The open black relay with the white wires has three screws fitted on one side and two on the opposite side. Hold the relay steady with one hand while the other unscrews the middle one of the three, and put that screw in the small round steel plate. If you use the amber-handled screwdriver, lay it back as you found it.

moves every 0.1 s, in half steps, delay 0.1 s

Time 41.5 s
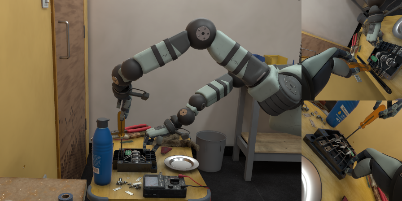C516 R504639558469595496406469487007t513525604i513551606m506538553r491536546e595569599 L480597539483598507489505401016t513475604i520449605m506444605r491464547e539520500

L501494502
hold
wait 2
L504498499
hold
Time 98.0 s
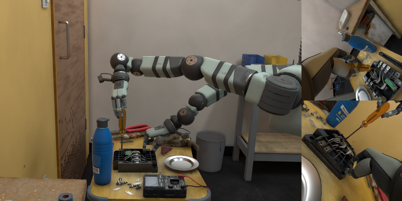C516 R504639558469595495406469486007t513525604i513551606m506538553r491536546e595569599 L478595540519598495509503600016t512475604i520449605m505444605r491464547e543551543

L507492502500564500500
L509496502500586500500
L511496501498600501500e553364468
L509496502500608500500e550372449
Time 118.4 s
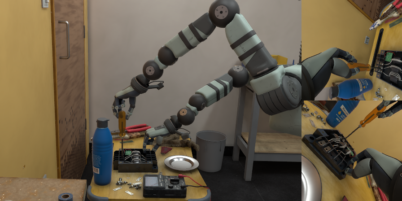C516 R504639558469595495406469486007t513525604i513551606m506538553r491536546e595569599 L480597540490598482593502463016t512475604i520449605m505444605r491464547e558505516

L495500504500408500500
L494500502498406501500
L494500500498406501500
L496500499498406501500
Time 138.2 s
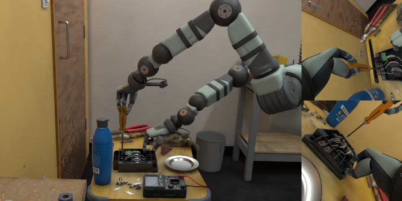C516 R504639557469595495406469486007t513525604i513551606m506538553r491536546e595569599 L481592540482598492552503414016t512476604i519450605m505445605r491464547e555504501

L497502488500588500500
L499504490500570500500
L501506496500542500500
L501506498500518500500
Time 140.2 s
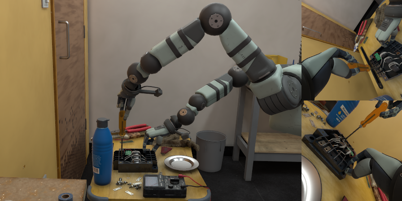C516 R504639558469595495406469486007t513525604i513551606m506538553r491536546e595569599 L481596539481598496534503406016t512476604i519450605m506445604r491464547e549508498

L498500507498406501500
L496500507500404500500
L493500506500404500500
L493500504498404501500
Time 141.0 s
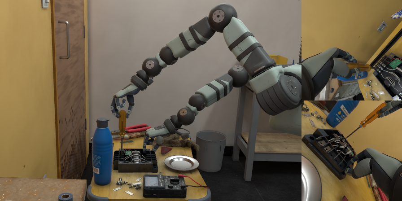C516 R504639558469595495406469486007t513525604i513551606m506538553r491536546e595569599 L479596541500598480599503512016t513476604i519450605m506445604r491464547e560511531

L493498496498404501500
L494498493498406501500
L496498495500408500500
L496498495501410502500
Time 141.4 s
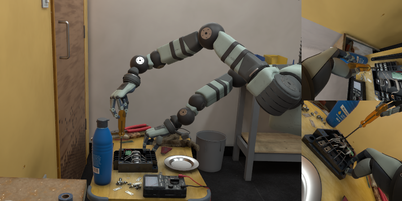C516 R504639558469595495406469486007t513525604i513551606m506538553r491536546e595569599 L477596540512598484569503572016t513476604i519450605m506445604r491464547e553527543

L499500498502418501500
L504500499500436500500
L505498496499452498500
L505492496499474498500e477522477
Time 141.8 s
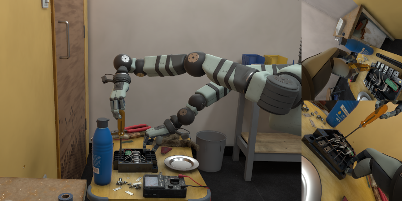C516 R504639558469595495406469486007t513525604i513551606m506538553r491536546e595569599 L477596540518598494518503598016t513476604i519450605m506445604r491464547e544551544

L504486499e492496488
L504480501t500482494i500502499m499513495e499488498
L504478501502504499500e502486499
L504482499500518500500e516472512
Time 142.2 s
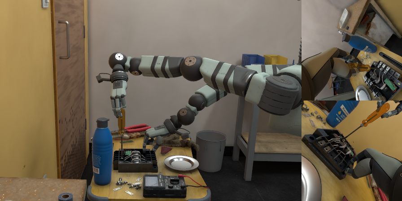C516 R504639558469595495406469486006t513525604i513551606m506538553r491536546e595569599 L477594540520598495507503600016t513476604i519450605m505445604r491464547e541552542

L504486501500538500500
L507492504500564500500
L510496506500588500500
L510496506500604500500
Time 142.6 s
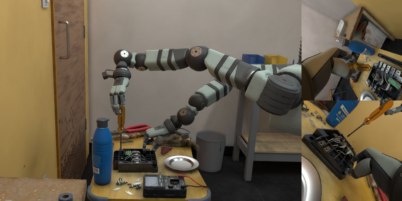C516 R504639558469595495406469486006t513525604i513551606m506538553r491536546e595569599 L477592540518598491532503595016t513476604i520449605m505445605r491464547e548541546

L512496505500612500500e563382466
L511498503500616500500
L513500503501618502500
L513500501502618501500
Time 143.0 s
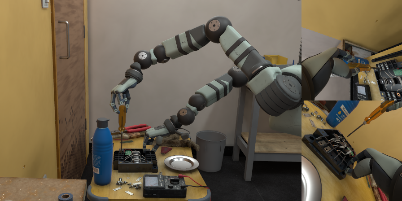C516 R504639558469595495406469486006t513525604i513551606m506538553r491536546e595569599 L478592541507598480589502545016t513476604i520449605m505445605r491464547e562517540

L514500498502618499500e506448426
L511500495502620499500t499482494e484462413
L509500493502620499500
L506500490502620499500
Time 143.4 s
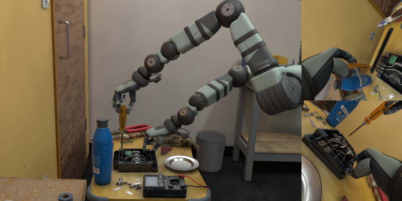C516 R504639558469595495406469486007t513525604i513551606m506538553r491536546e595569599 L480592541490598483593503462016t513476604i520449605m505445605r491464547e564504524

L503498489502620499500
L501500487502614501500
L498502486501604502500
L499504488500584500500
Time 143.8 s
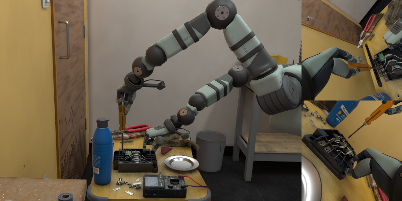C516 R504639557469595495406469486007t513525604i513551606m506538553r491536546e595569599 L481592540480598497534504406016t512476604i520449605m505445605r491464547e552507503

L500504492500564500500e449556458
L501506496500538500500e468538474
L501506498
hold
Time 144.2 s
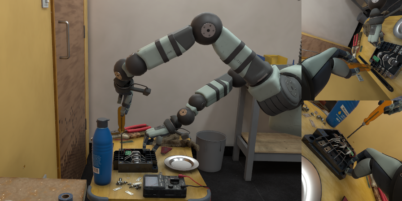C516 R504639557469595495406469486007t513525604i513551606m506538553r491536546e595569599 L480593538480598507487504401016t512476604i520449605m505445605r491464547e542517495

hold
hold
L498494509499498498500
L493488521499496498500t499484495m500512495
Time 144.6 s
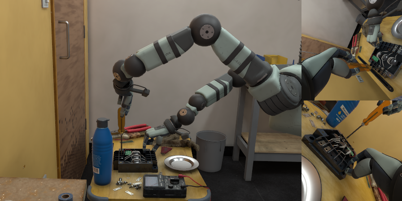C516 R504639557469595495406469486006t513525604i513551606m506538553r491536546e595569599 L480593538481598507486504401016t512476604i520449605m505445605r491464547e541517495

L487480541501492496500
L484478561502488491500
L482484582503482487500t499485496i500501500m499511495
L483492596503476482500
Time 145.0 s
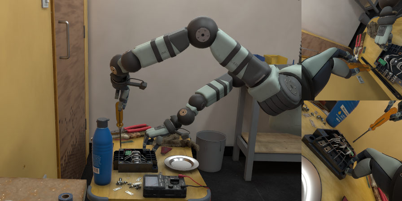C516 R504639557469595495406469486007t513525604i513551606m506538553r491536546e595569599 L477590548485599506493505400016t511476604i520449605m506445605r491464547e540519497

L486498604505474482500t500486496m499512495
L491500607505472480500
L505508600505470480500
L523514589505470480500
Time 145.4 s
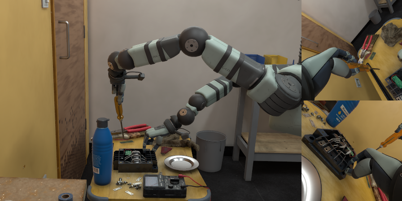C516 R504639558469595495406469486006t513525604i513551606m506538553r491536546e595569599 L475590570499600507513507401016t511476604i520449605m504444605r491464547e536526507

L548520576505472480500
L568526564505472480500
L576530555503474481500
L571534546503476482500
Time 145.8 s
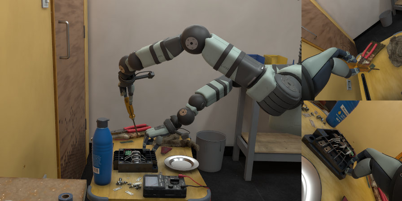C516 R504639558469595495406469486006t513525604i513551606m506538553r491536546e595569599 L485595585512599512534507406016t511476604i520449605m504444605r491464547e538525515

L555534534503484489500
L539530522501492496500
L524522512
L516514506
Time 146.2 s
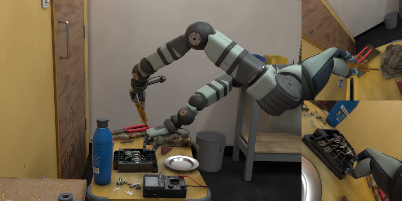C516 R504639558469595495406469486006t513525604i513551606m506538553r491536546e595569599 L496602592518597514543505410016t511476604i520449605m504444605r491464547e542523519

L509506502
hold
hold
L508498506
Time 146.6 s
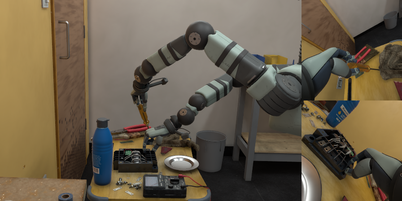C516 R504639558469595495406469486006t513525604i513551606m506538553r491536546e595569599 L497604592518597514543505410016t511476604i520449605m504444605r491464547e542523520

L511498509
L502500508
L487508499
L467520486
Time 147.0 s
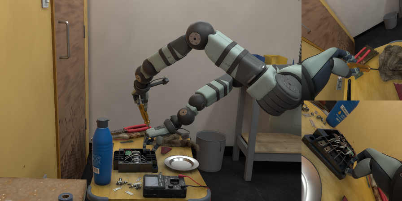C516 R504639558469595495406469486006t513525604i513551606m506538553r491536546e595569599 L497604593518597514543505410016t511476604i520449605m504444605r491464547e542523521

L452530476
L442544471
L442556471
L451558474
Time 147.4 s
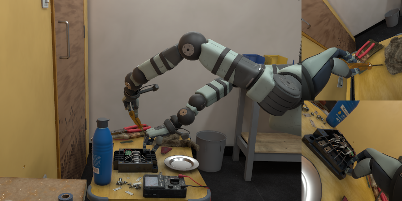C516 R504639558469595495406469486007t513525604i513551606m506538553r491536546e595569599 L487611589518597514543505410016t511476604i520449605m504444605r491464547e537531520

L464550481
L480530489
Lt501486496i499503499
hold
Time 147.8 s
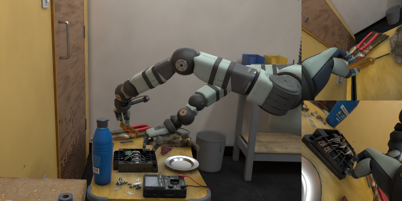C516 R504639557469595495406469486006t513525604i513551606m506538553r491536546e595569599 L480620585518597514543505410017t511476604i520448605m504444605r491464547e531543519

hold
hold
L484520502
L468544505
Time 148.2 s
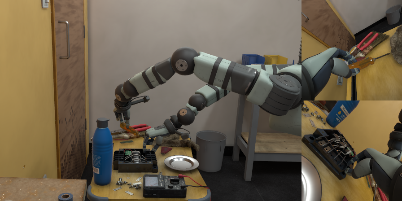C516 R504639558469595495406469486007t513525604i513551606m506538553r491536546e595569599 L480620585518597514543505410017t511476604i520449605m504444605r491464547e531543519

L468564499
L477564492
L485560492
L492550492t502491498i499505499m501503500
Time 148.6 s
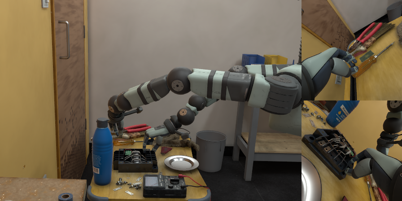C516 R504639558469595495406469486007t513525604i513551606m506538553r491536546e595569599 L473633585518597514543505410002t512467602i519451604m504454601r491464547e529559520

L504536491t502497499i500505499
L513522486t500508503i501499501m501495504r500503509
L513508488t500505503i501500501m500499503
Li501501501m500501502
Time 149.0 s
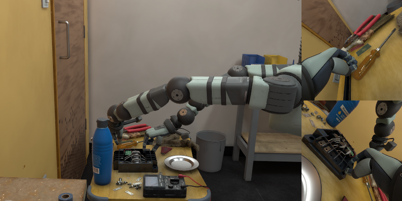C516 R504639558469595495406469486007t513525604i513551606m506538553r491536546e595569599 L473640583518597514543505410000t513465602i520453604m505452604r491466551e529567520

Lt500500502i500503501m500503501r500500502
R502498501 Lt500497501i500504500m500505500
Lt500496500i500504500m500505500
Lt500498499i500502499m500501499
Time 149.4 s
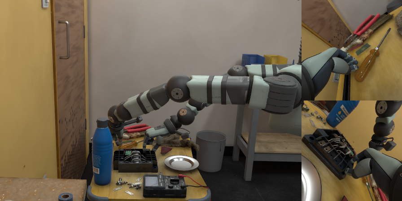C516 R504639558469595495406469486007t513525604i513551606m506538553r491536546e595569599 L473640582518597514543505410000t513467605i520456605m505456605r491467555e529566519

Lt501492497i499504498m500503498r500500499
Lt501487495i498507498m499505497r500500497
Li498506498
L502486499t500498500i499502500m500501500
L502470499r500500498
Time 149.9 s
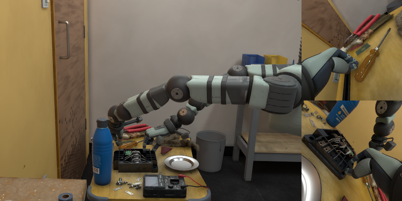C516 R504639558469595495406469486007t513525604i513551606m506538553r491536546e595569599 L474640582518597514543505410000t513463603i520458605m505458604r491466553e529565519

L501454489r500500498
L504444476t501497499r500499498
L504454476t501496499i500503499m500502500
hold
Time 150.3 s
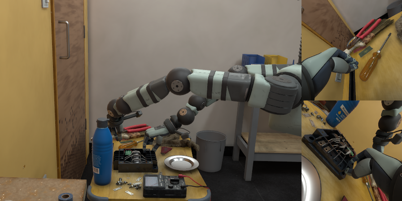C516 R504639558469595495406469486007t513525604i513550606m506538553r491536546e595569599 L473632580518597514543505410000t513464604i520458606m505457605r491466551e528557517

R502500499 L503496497m500502499
hold
Lt500496499r500500501
hold
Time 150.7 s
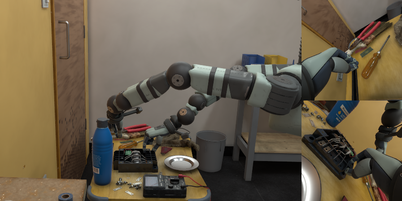C516 R504639558469595495406469486007t513525604i513551606m506538553r491536546e595569599 L473630579518597514543505410000t513464605i520458605m506458605r491466551e528554516

Lt500501500i500496501m499503498
Lt499514502i500481503m498509488r500500501
Lt499529502i497465502m498511474r500500502
Lt498537500i494460498m499506464r500501503
Lt501531498m501498470r500501504
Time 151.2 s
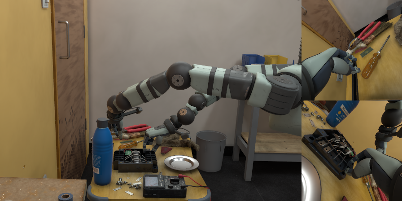C516 R504639558469595495406469486007t513525604i513551606m506538553r491536546e595569599 L473630579518597514543505410018t512482607i520434609m503468587r491466552e528554516

Lt501523496i495484496m501495483
Li497492497m501498496
Lm501499498
hold
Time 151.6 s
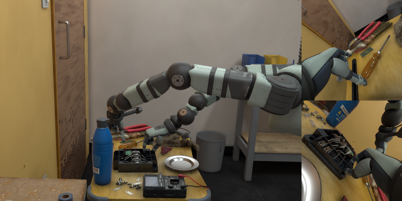C516 R504639558469595495406469486007t513525604i513551606m506538553r491536546e595569599 L473630579518597514543505410058t513509604i514412604m505464564r491467556e528554516

L504498499500498500500t500495501i499506501
L505496495501494502500t500491500i499510499
L504494486502490501500t500488495i500513494
L504490478503480503500t500488489i500511489
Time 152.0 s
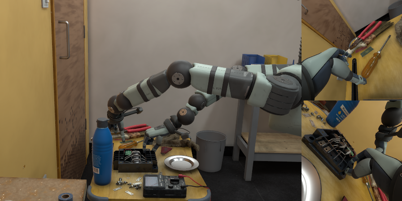C516 R504639558469595495406469486007t513525604i513551606m506538553r491536546e595569599 L473629578517597515546506411050t513504604i512419604m505464562r491467556e528553516

L503488468505472503500t500489487i500510488
L504486463505468503500t500490491i500509493
L506486461505466503500t500490495i501510497
L506486461505464505500t501489498i501510499
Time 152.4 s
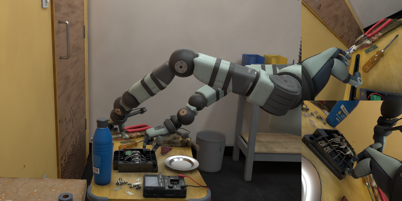C516 R504639558469595495406469486007t513525604i513551606m506538553r491536546e595569599 L473628572512597521562510422029t513490592i513433592m505464562r491467556e530543512

L505486459505464505500t501490499i501511500
L505486459505464505500t501490500i501511500
L506486461505464505500t501494500i501505500
L506486461503464503500t501496500i501505500
